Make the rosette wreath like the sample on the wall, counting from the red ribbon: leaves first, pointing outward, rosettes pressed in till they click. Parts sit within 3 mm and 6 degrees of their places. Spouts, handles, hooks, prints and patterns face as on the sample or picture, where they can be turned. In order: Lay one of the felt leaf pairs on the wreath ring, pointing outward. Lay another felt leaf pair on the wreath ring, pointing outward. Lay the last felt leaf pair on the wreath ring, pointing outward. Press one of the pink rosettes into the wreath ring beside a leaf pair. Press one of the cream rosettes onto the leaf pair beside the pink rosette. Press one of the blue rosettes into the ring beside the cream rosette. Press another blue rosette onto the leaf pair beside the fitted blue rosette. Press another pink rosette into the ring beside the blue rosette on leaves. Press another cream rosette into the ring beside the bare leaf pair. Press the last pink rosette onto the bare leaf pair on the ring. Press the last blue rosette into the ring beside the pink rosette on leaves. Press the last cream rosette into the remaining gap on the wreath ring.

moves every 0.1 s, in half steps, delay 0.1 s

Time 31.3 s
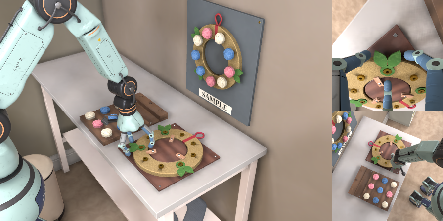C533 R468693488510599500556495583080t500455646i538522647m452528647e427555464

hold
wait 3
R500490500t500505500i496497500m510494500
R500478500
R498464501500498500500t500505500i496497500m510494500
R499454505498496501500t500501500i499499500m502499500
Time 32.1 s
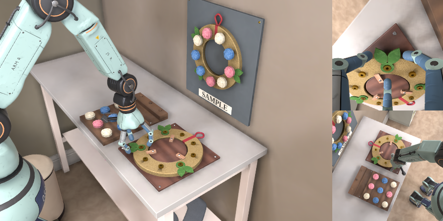C533 R468689488510599500555495583069t500460647i536520647m460523647e425553463

R501460525499488503500t500510498i488493497m511494498
R500478548498478504500t500502500i498499500m505497500
R497492575497466506500i499500500m502499500
R497500596497458506500i504503501m500500501
R497508603500454507500
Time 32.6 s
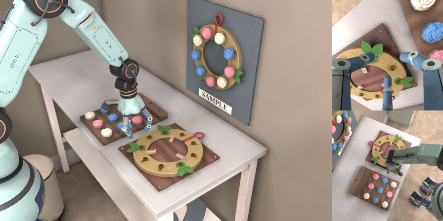C533 R467682501507600499537498593058t500463646i531518646m466519647e421551465

R496514606500452507500t500499500
R498516600500454507500
R497518592501458506500
R497516564502470503500
R500510539501482502500
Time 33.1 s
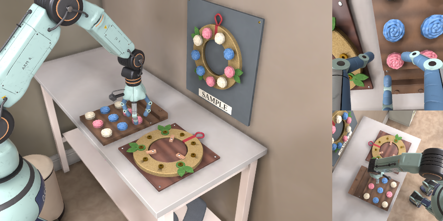C533 R466686527501600500496500600060t500462646i533519646m467519647e425562480

R500504516501492502500
hold
R500500500
hold
R500502500t500505500i496498500m505497499
R500510500
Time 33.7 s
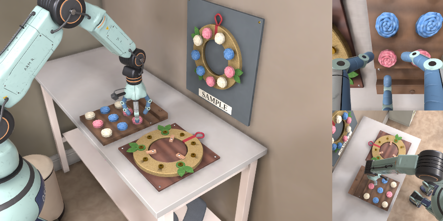C533 R466687531500600500490500600059t500462646i533519646m467519647e426565483

R500518500t500505500i496498500m505497500
R502522499t500505500i496498500m504498500
R502520499t500505500i496498500m504498500
R500512500t500505500i496497500m504498500
Rt500505500i496497500m504498500
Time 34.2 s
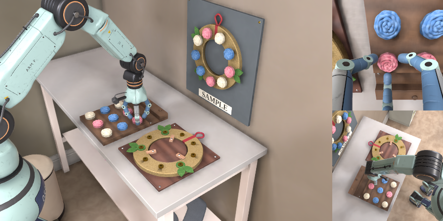C533 R466692531500600500490500600043t500471646i526516646m474515646e427567484

R500502500t500505500i496498500m504498500
Rt500499500i501500500m504497500
Rt500502499i496498499m504498499
R500500500t500506498i492495497m507496497
R500490500t500507498
R500478500
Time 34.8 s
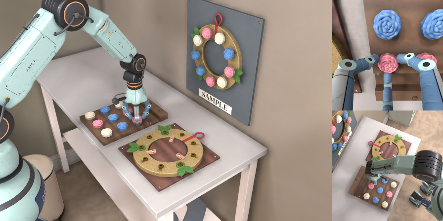C533 R466692531500600500490500600037t500474646i524514646m478513647e428567484

R500458500
R503442498
R517446490
R535458480
R557478467
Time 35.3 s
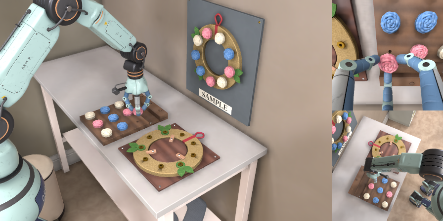C533 R470678529500600500490500600036t500475646i523514646m478513646e425561479

R576492459
R586498453
R588500449
R590500448
R589500451
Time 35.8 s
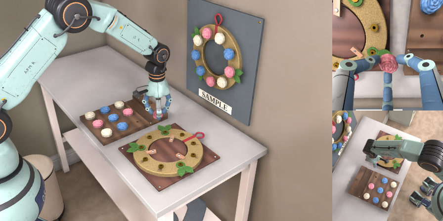C533 R491677517500600500490500600035t500475646i523514646m479513646e433565475

R584502454
R576500456
R554500469
R533500481
R514500492i495495498m504496498
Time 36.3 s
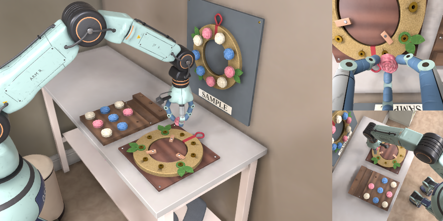C533 R510677506500600500490500600034t500475646i522513646m479513646e443574470

R505500497
hold
hold
R501512502
R501524502
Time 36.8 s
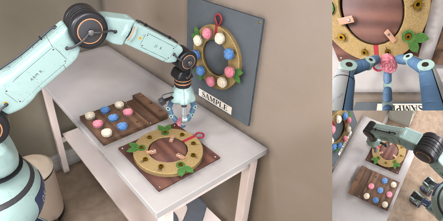C533 R511678506500600500490500600034t500475646i522512646m479512646e444574470

R501532502
R500534500
R500526500
R500516500
R500516500
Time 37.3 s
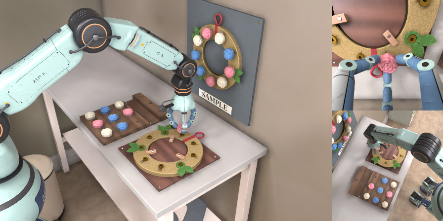C533 R511685506500600500490500600035t500475646i523512646m478512646e446578471

R500516500
hold
hold
hold
R500510500t500512495i486492494m513492495
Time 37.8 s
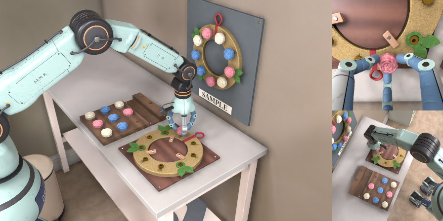C533 R511688506500600500490500600037t500474647i524513646m477513646e446579471

R500520500t500520490i476487487m522486488
R500524500t500524488i472484483m527484484
R500524500
R500526500t500526487i469482481m530482481
R499524503500500500500t500528485i466480477m534481476
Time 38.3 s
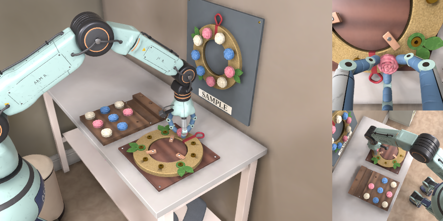C533 R511690506501600500490500600034t500476645i523513645m478512645e447581472

R499516503t500531482i463478473m537479472
R499506503
R499500503
R499494503
hold
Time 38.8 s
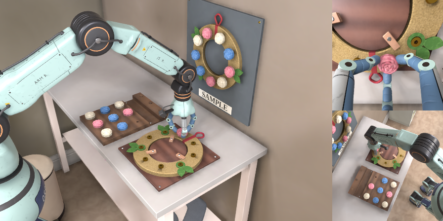C533 R511690506501600500490500600034t500476645i523513645m478512645e447580472

R501494502
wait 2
R499496503t500517493i479488490m521488489
Rt500501500i499500500m501500500
R499490503t500498500i502501500m498501500
R498480501t500497500i503502500m497502500
R498468501t500491500i508505500m492505500
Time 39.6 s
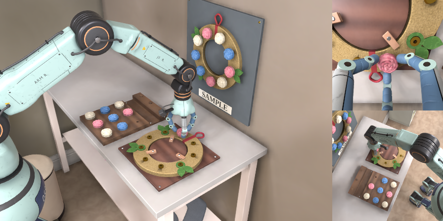C533 R511689506501600500490500600040t500472646i525514646m476513646e447580471

R493462500t500490500m492506500
R475474501
R455486503t500497500m497502500
R429494504
R411498505
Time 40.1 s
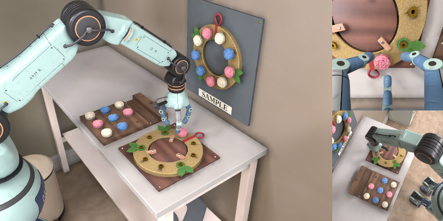C533 R504682506501600500490500600058t500462646i532519646m468518646e442572470

R400500507
R400500507
R400500507
R400500507
R400500507
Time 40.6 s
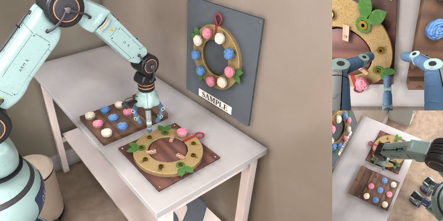C533 R477682508501600500490500600059t500462646i533519646m468518646e429559470

R400502507
R400508507
R400512507
R406516505
R417518504
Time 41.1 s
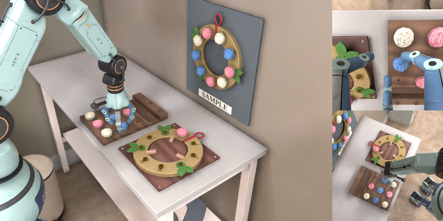C533 R449684510501600500490500600059t500462646i533519646m468518646e418551470

R440514504
R463510503
R482504501
hold
hold
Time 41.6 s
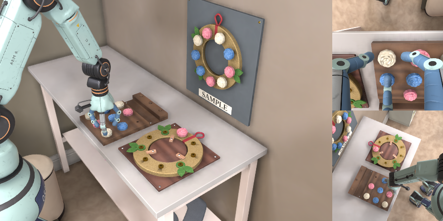C533 R437687510501600500490500600059t500462646i533519646m468518646e413550472

hold
R502512499t500504500i496498500m504498500
R502522499
R503524501t500504500
R503520501t500504500i497498500m503498500
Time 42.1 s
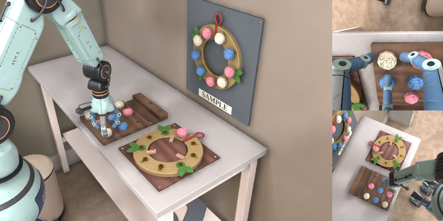C533 R438690510500600500490500600052t500466646i530517646m471517646e415551474

R502512499t500504501i497498501m503498501
Rt500504501i497498501m503498501
Rt500505500i496498500m504498500
Rt500506500i495497500m505497500
R500502500t500506500i495497500m505497500
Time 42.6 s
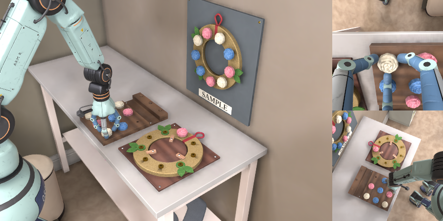C533 R438692510501600500490500600039t500473647i525514647m476514647e416553475

R500500500t500501500i499499500m501500500
R500490500t500504498i495497498m505497498
R500478500t500508497i490494496m509495496
R500458500t500509496i488493495m511493495
R504444500
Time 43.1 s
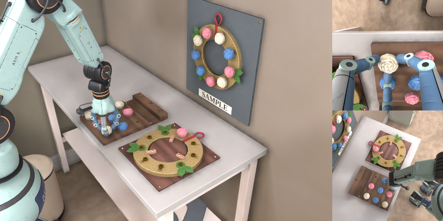C533 R438689510501600500490500600036t500475647i524514647m477513646e415552474

R518446499
R537458500m510494496
R560478500
R579492501
R588500500
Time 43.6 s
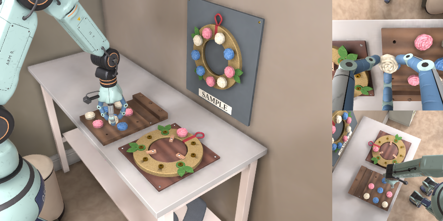C533 R448678510500600500490500600034t500475646i522513646m479513646e412547467

R594500499
R593500497
R596500498
R594502499
R590500499
